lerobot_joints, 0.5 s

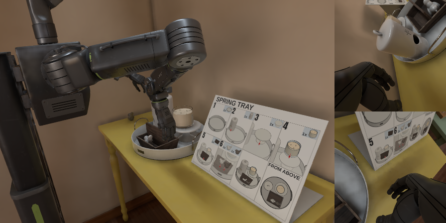R joints 103 38 -125 128 -103 67 -13, 381 -112 154, -8 52 -85, 21 -82 -52, 45, tips 13 11 105, 18 68 105, 3 68 105, -10 67 102, -23 70 92. L joints 111 81 -124 106 95 -36 -49, 511 380 219, 33 26 -91, -49 87 7, 28, tips 13 -19 104, 18 -59 105, 3 -60 105, -11 -60 102, -23 -62 92. Torso joints 773. Base. Camera 9 -846 517, 45 83 -32, 86 -50 -10
{"right_j1.pos": 103.0, "right_j2.pos": 38.5, "right_j3.pos": -125.4, "right_j4.pos": 127.7, "right_j5.pos": -103.2, "right_j6.pos": 66.9, "right_j7.pos": -12.8, "right_grip.pos": 55, "right_thumb_x.pos": 13.0, "right_thumb_y.pos": 10.9, "right_thumb_z.pos": 104.8, "right_index_x.pos": 18.0, "right_index_y.pos": 68.2, "right_index_z.pos": 105.2, "right_middle_x.pos": 3.4, "right_middle_y.pos": 68.1, "right_middle_z.pos": 105.1, "right_ring_x.pos": -10.4, "right_ring_y.pos": 66.8, "right_ring_z.pos": 102.3, "right_little_x.pos": -23.3, "right_little_y.pos": 70.2, "right_little_z.pos": 91.8, "left_j1.pos": 110.6, "left_j2.pos": 81.2, "left_j3.pos": -124.0, "left_j4.pos": 105.8, "left_j5.pos": 95.2, "left_j6.pos": -36.3, "left_j7.pos": -49.4, "left_grip.pos": 34, "left_thumb_x.pos": 12.6, "left_thumb_y.pos": -19.1, "left_thumb_z.pos": 104.5, "left_index_x.pos": 18.0, "left_index_y.pos": -59.4, "left_index_z.pos": 105.0, "left_middle_x.pos": 2.9, "left_middle_y.pos": -59.5, "left_middle_z.pos": 104.9, "left_ring_x.pos": -10.9, "left_ring_y.pos": -60.2, "left_ring_z.pos": 102.2, "left_little_x.pos": -22.9, "left_little_y.pos": -61.6, "left_little_z.pos": 91.5, "t1.pos": 773.4, "forward.pos": 0.0, "left.pos": 0.0, "turn_left.pos": 0.0}

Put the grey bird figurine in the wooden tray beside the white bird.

{"right_j1.pos": 108.9, "right_j2.pos": 68.8, "right_j3.pos": -132.9, "right_j4.pos": 131.7, "right_j5.pos": -107.9, "right_j6.pos": 69.6, "right_j7.pos": -38.0, "right_grip.pos": 100, "right_thumb_x.pos": 12.9, "right_thumb_y.pos": -10.7, "right_thumb_z.pos": 102.9, "right_index_x.pos": 18.1, "right_index_y.pos": 88.3, "right_index_z.pos": 104.3, "right_middle_x.pos": 3.3, "right_middle_y.pos": 89.3, "right_middle_z.pos": 105.2, "right_ring_x.pos": -10.5, "right_ring_y.pos": 90.4, "right_ring_z.pos": 102.0, "right_little_x.pos": -23.4, "right_little_y.pos": 86.4, "right_little_z.pos": 86.5, "left_j1.pos": 94.3, "left_j2.pos": 86.5, "left_j3.pos": -124.1, "left_j4.pos": 98.3, "left_j5.pos": 115.3, "left_j6.pos": -20.7, "left_j7.pos": -105.4, "left_grip.pos": 35, "left_thumb_x.pos": 12.7, "left_thumb_y.pos": -18.9, "left_thumb_z.pos": 104.5, "left_index_x.pos": 17.9, "left_index_y.pos": -59.3, "left_index_z.pos": 105.0, "left_middle_x.pos": 3.0, "left_middle_y.pos": -58.8, "left_middle_z.pos": 104.8, "left_ring_x.pos": -10.9, "left_ring_y.pos": -60.2, "left_ring_z.pos": 102.1, "left_little_x.pos": -22.9, "left_little_y.pos": -61.8, "left_little_z.pos": 91.6, "t1.pos": 773.0, "forward.pos": 0.0, "left.pos": 0.1, "turn_left.pos": 0.0}
